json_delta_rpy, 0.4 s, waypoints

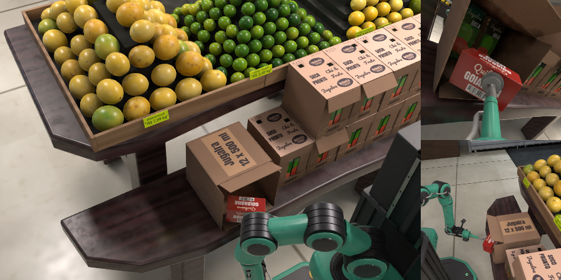R 135 -382 75, -46 -88 -8, -76 35 55, 0. Camera 729 324 1484, -35 -57 -75, -87 50 2

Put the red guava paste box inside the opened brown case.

{"arm": {"position": {"x": -9.3, "y": -80.2, "z": -6.1}, "rotation": {"roll": -0.6, "pitch": 0.3, "yaw": 9.7}}}
